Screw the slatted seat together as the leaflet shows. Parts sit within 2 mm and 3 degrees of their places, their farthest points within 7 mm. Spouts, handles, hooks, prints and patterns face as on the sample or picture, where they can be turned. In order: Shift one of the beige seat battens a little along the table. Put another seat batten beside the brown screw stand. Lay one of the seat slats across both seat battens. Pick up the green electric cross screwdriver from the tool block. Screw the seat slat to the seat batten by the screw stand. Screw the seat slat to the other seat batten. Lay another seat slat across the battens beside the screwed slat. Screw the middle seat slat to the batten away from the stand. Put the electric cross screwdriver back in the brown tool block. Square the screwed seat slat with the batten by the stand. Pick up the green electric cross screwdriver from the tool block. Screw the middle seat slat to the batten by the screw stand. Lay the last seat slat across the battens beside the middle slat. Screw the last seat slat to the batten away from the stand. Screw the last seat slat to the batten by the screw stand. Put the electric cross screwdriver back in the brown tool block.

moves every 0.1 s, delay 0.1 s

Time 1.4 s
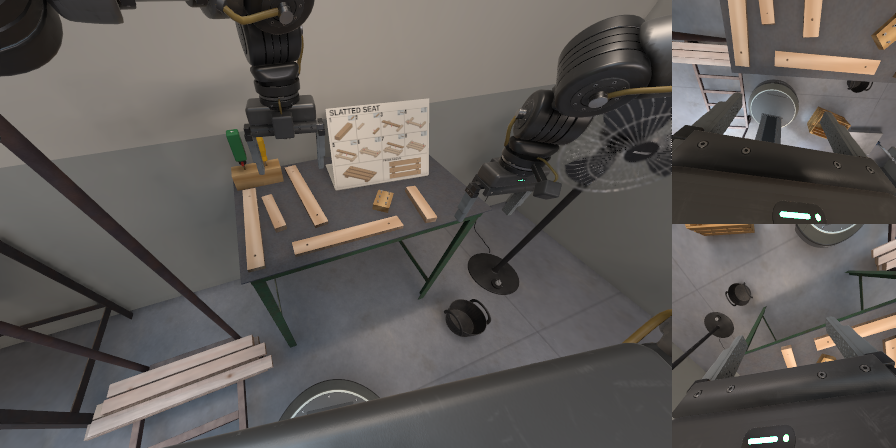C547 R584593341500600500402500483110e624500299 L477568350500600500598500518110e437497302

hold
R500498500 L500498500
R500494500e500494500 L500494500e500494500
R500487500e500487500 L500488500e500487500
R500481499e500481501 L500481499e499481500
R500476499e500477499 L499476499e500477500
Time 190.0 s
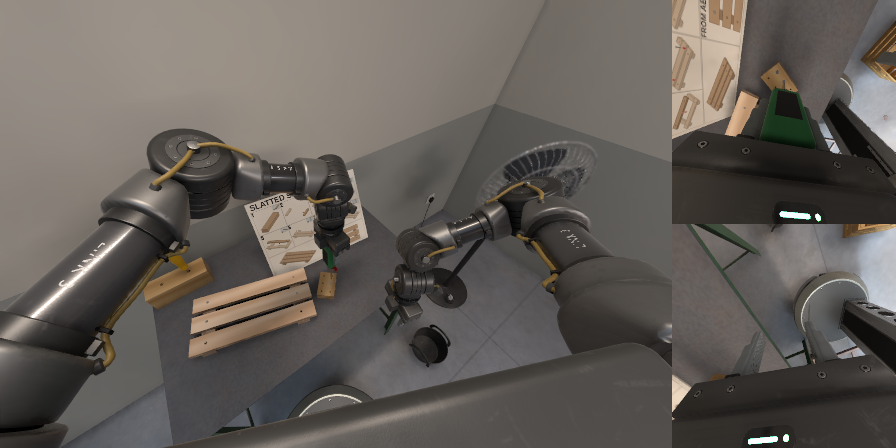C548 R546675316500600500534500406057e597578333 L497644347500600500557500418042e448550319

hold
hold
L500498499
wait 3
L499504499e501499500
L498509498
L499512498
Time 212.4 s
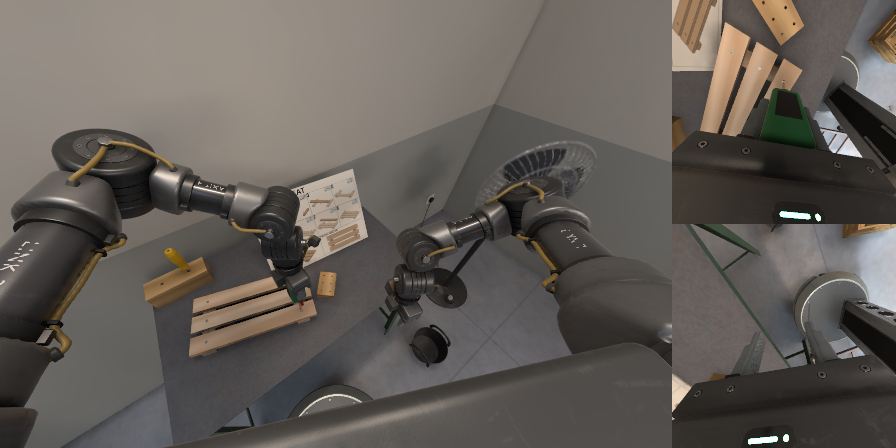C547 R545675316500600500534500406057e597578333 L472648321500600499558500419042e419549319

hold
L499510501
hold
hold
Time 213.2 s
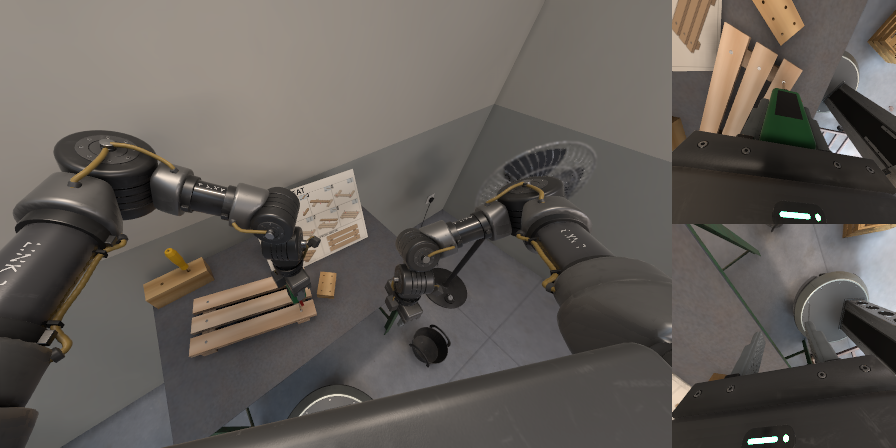C547 R545675316500600500534500406057e597578333 L472648321500600499558500419042e419550319

hold
hold
L499510501
hold
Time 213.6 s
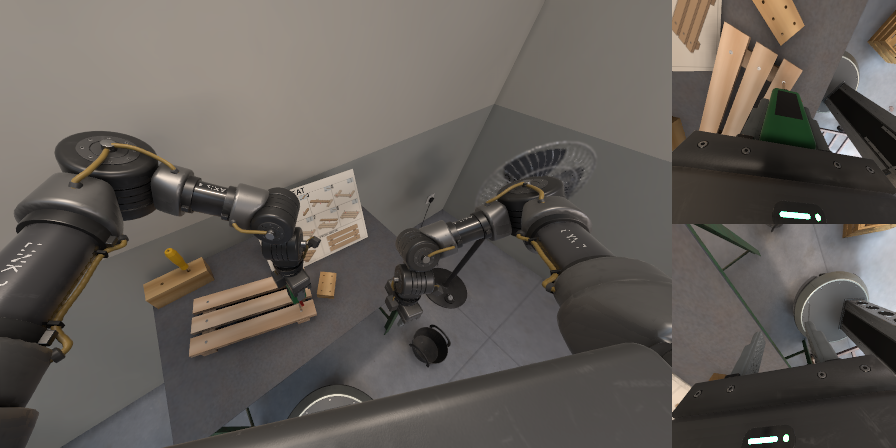C547 R545675316500600500534500406057e597578333 L472649321500600499558500419042e420550319

hold
L499510501
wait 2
L499511501
hold
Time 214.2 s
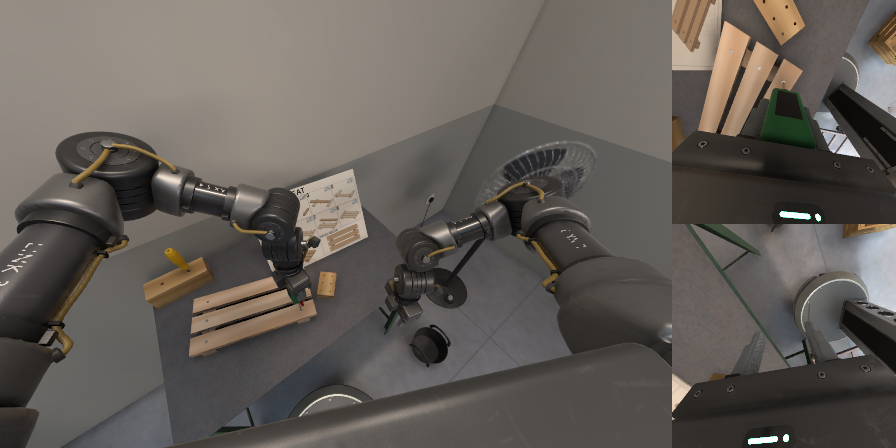C547 R545675316500600500534500406057e597578334 L472649322499600499559500419042e420550320

hold
L499502501
L498492500e499491499
L493477500e493479497
L484465499e484470494
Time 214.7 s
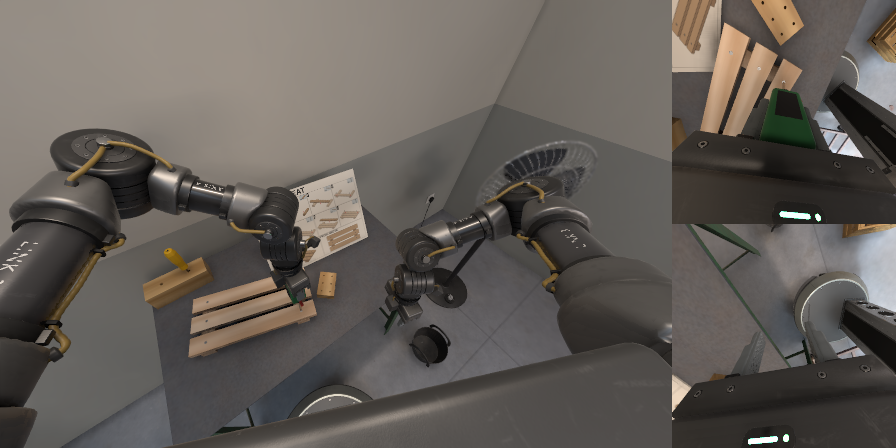C548 R545675315500600500534500406057e597578332 L472645320500600500557500418042e418546318

L468467497e468472490
L454476495e454479485
L445484495e448485481
L442487495e447487477
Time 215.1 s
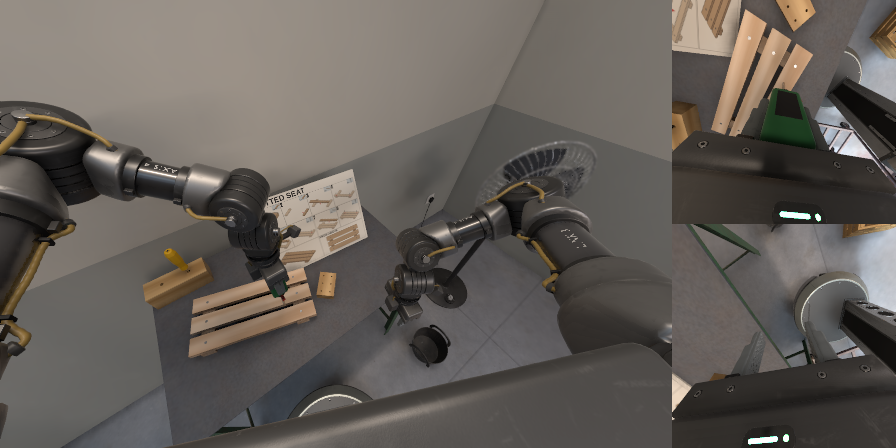C547 R545675316500600500534500406057e597578333 L456635320500600500557500418042e402538313

L443486496e447487473
L445487495e449490470
L445487497e453491468
L444488499e456492466
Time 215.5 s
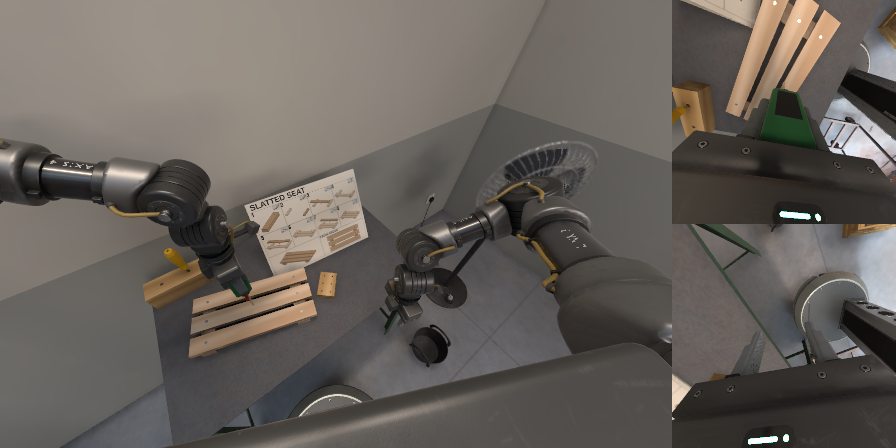C548 R546675315500600500534500406057e598578332 L436631318500600500557500418042e386534304

L443490502e460494465
L442491505e463495464
L443492508e469497467
L444492511e474498470
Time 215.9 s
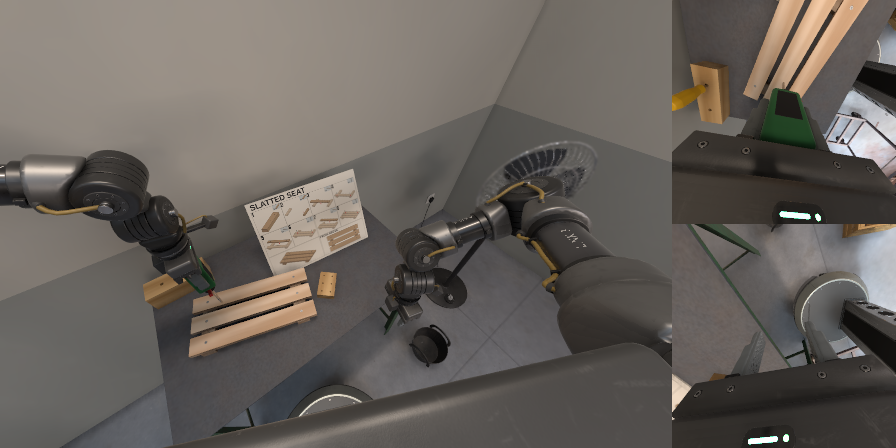C548 R546675316500600500534500406057e598578333 L411627320500600500557500418042e367532287

L445494513e479499474
L445495516
L446497519
L447498521
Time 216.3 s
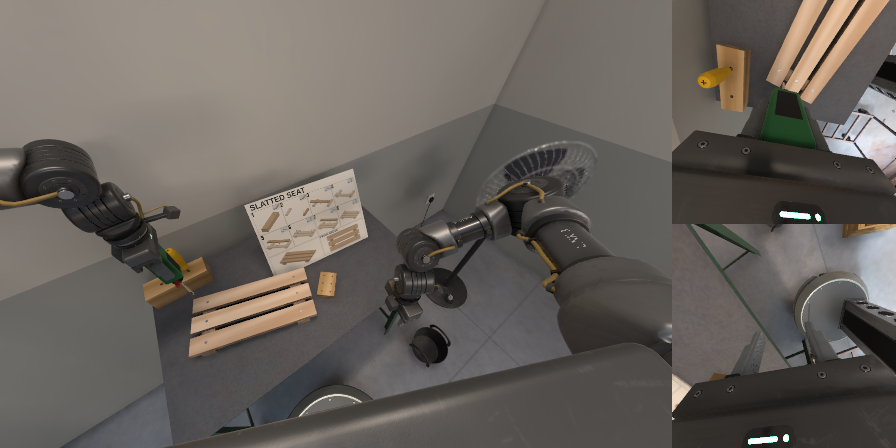C547 R546675316500600500534500406057e598578333 L389625326500600500557500418042e359532278

L448499522
L447499523
L448499523
L451500523e508502512
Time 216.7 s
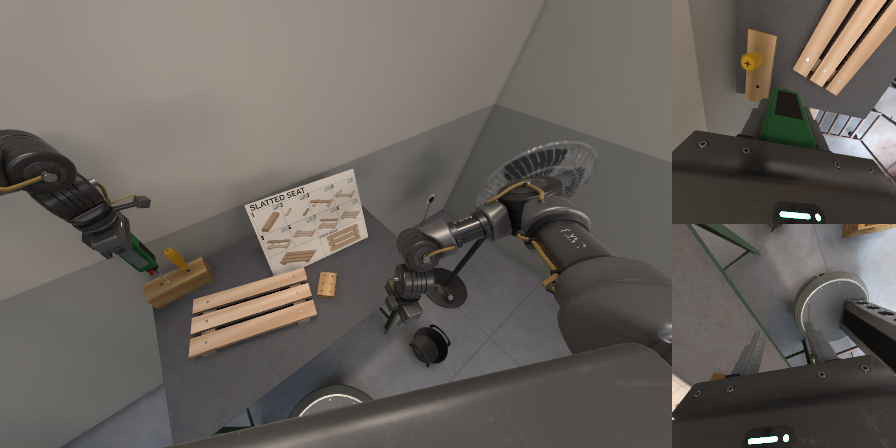C547 R546675316500600500534500406057e598578333 L370625333501600500557499418042e358533277

L460507519e509507515
L471514514e506516513
L485518507
L495515503
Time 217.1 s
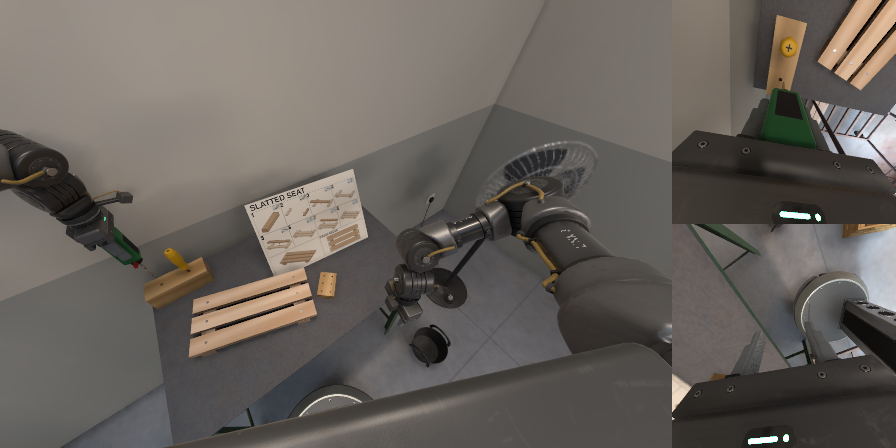C548 R546675316500600500534500406057e598578332 L355629340500600500557500418042e361537282

L500508501
L502502500
hold
hold
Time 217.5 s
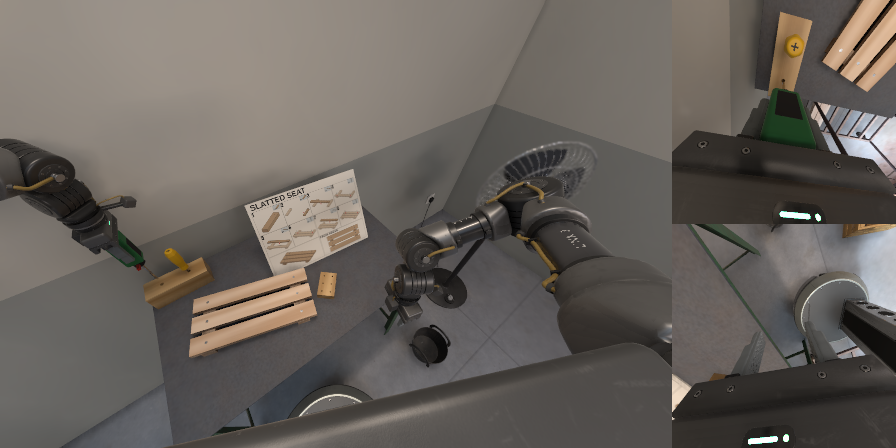C547 R546675316500600500534500406057e598578333 L355633340500600500557500418042e361540283

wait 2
L500499500
L500500500
L499507499
L497515498
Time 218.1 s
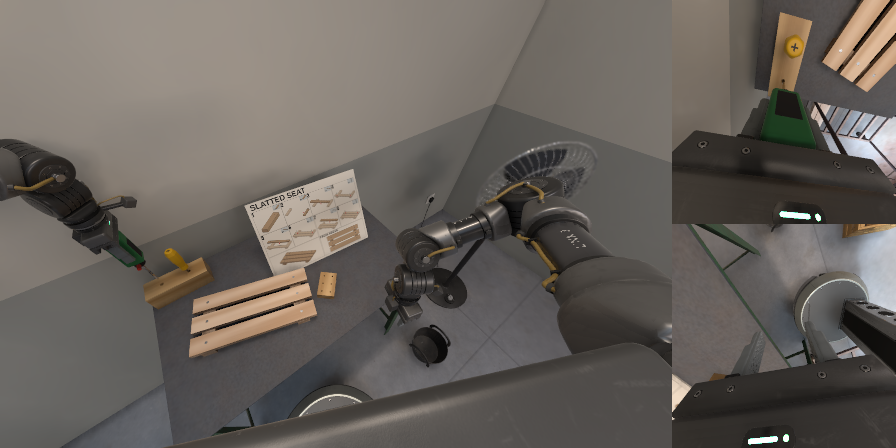C547 R546675316500600500534500406057e598578333 L355633340500600500557500418042e361541283

L496520498
L497521499e499519501
L499525499
L500528499
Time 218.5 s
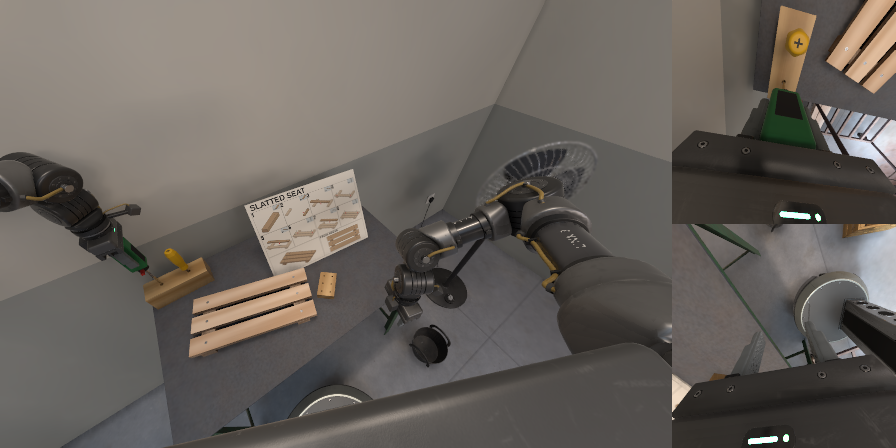C548 R546675316500600500534500406057e598578333 L354640340500600500557500418042e361546284

L501529500
L501529500
L500523500
L500516500
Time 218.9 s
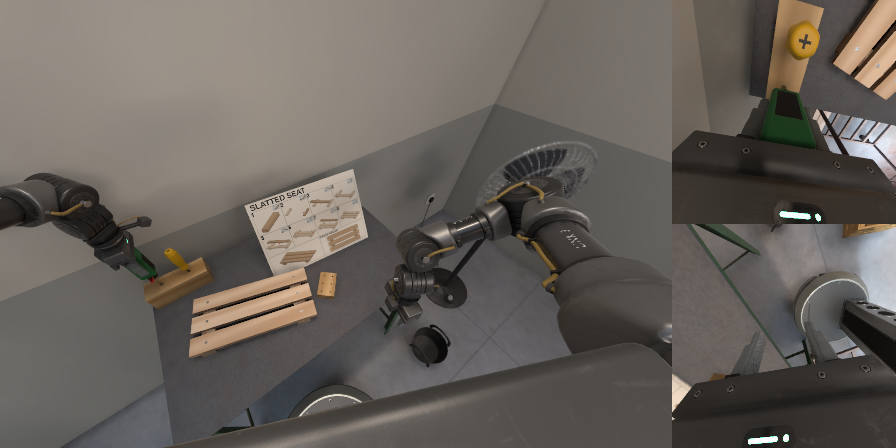C548 R546675316500600500534500406057e598578333 L353653340500600500557500418042e363556286

hold
L501501499
hold
hold
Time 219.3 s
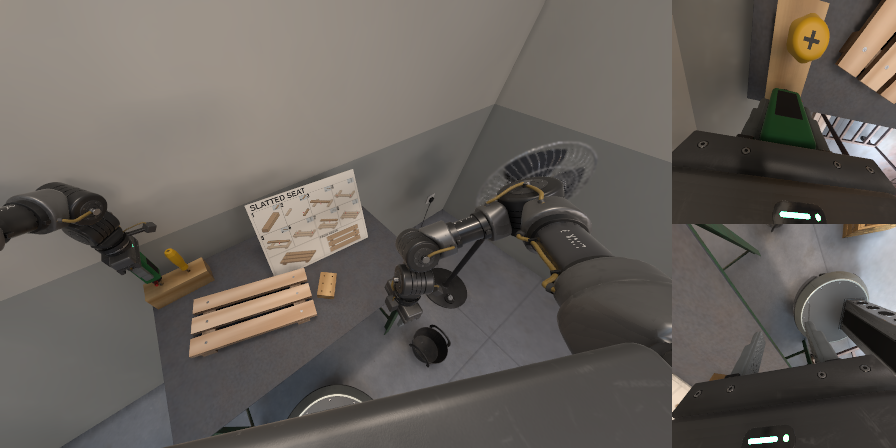C547 R546675316500600500534500406057e598578333 L353656340500600500557500418042e363557286

L500499500
hold
hold
L501500500500500500524
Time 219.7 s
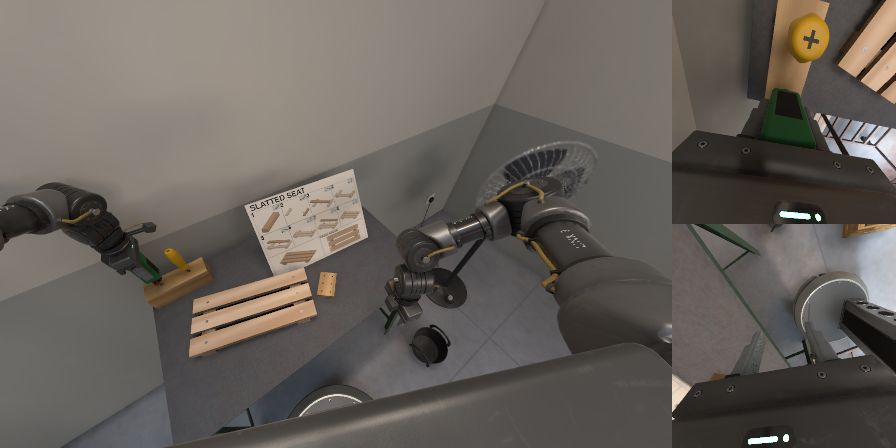C548 R546675316500600500534500406057e598578333 L353656340500600500557500418042e363557286

hold
hold
hold
hold
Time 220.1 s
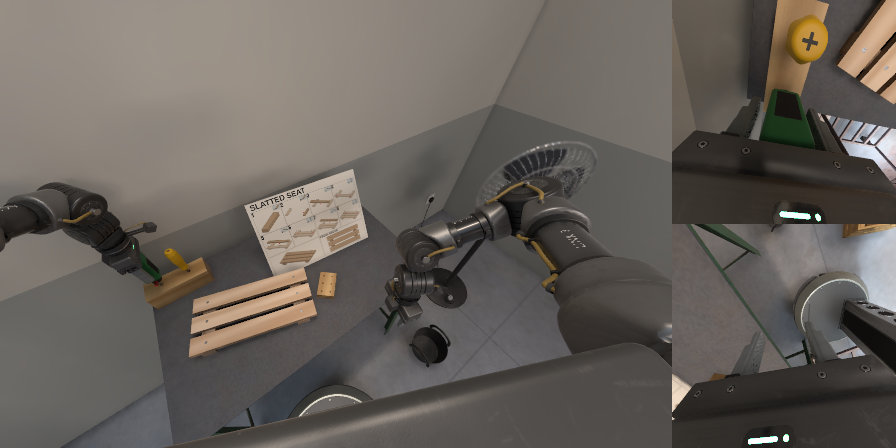C547 R545675316500600500534500406057e597578333 L353656340500600500557500418066e363557287

hold
L500496499
L500489499
L500478500
L500466500
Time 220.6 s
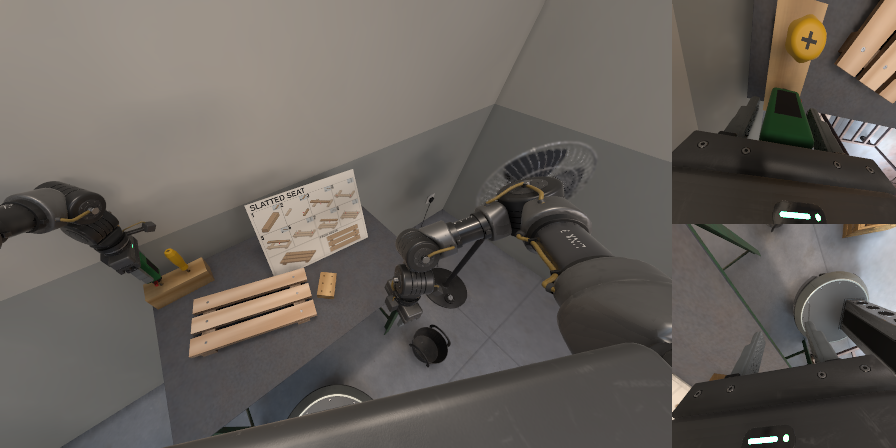C547 R546675316500600500534500406057e598578333 L353654340500600500557500418066e362555286

L500457500
L501453499
L501455499e498470494
L500459500
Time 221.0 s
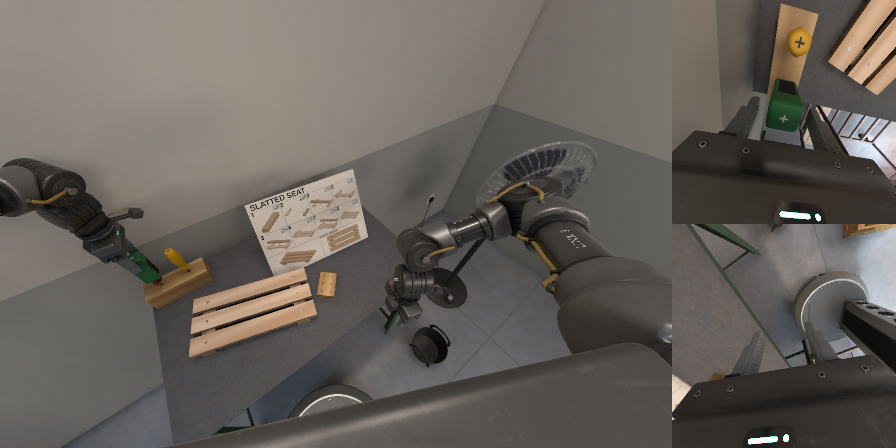C547 R546675316500600500534500406057e598579333 L354637340500600500557500418066e360544283

L500469500
L500479500
L500488500
hold
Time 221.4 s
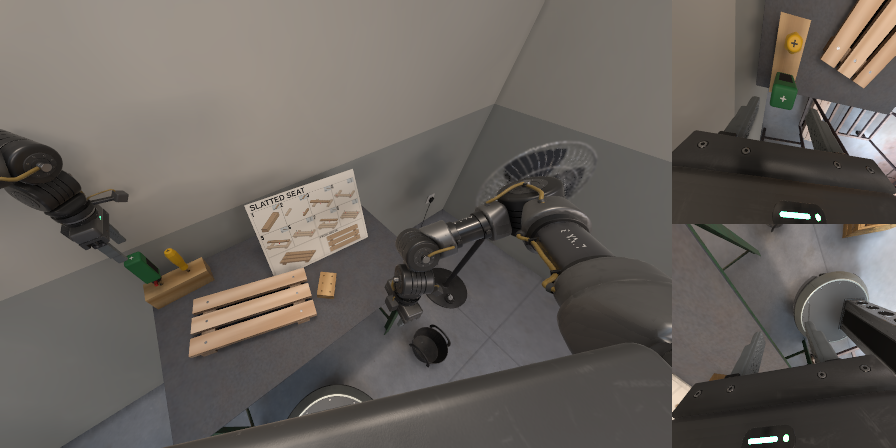C547 R545675316500600500534500406057e597578333 L353626340500600500557500418066e360539282

hold
L500500500
hold
hold
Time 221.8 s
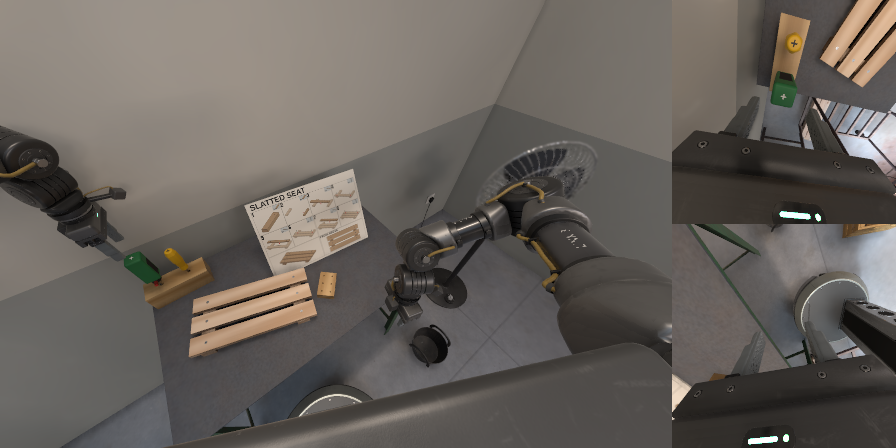C547 R546675316500600500534500406057e598578333 L353625340500600500557500418066e361538282

hold
hold
hold
hold
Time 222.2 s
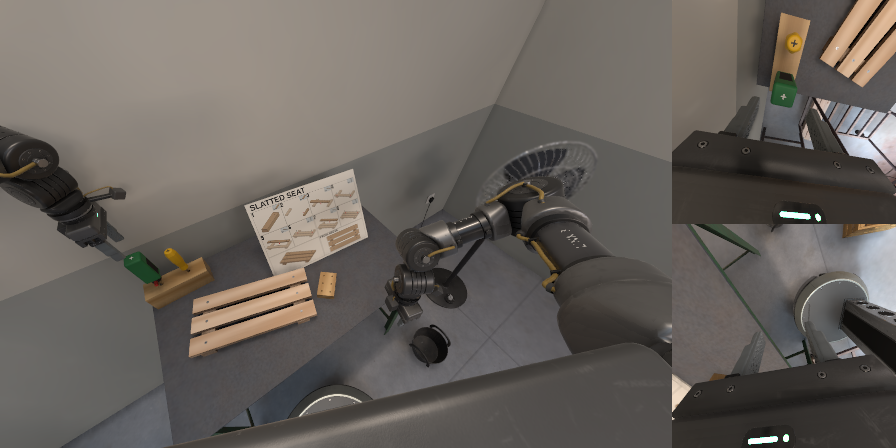C547 R546675316500600500534500406057e598578333 L353625340500600500557500418066e361538282

hold
hold
hold
hold
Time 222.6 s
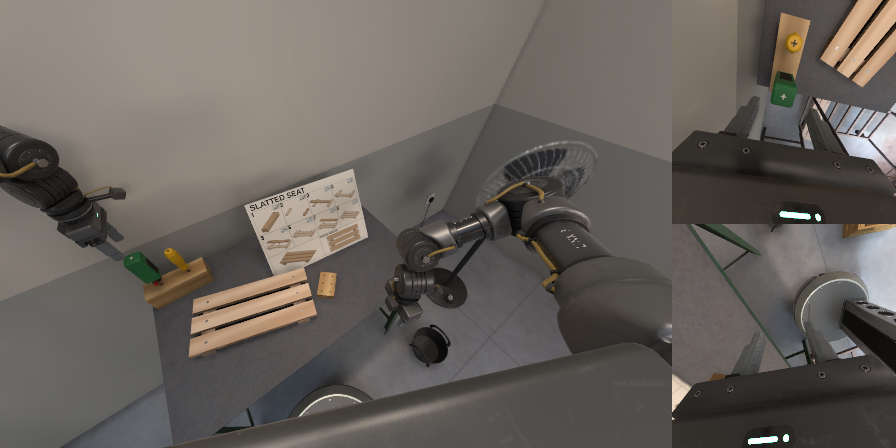C547 R546675316500600500534500406057e598578333 L353625340500600500557500418066e361538282

done
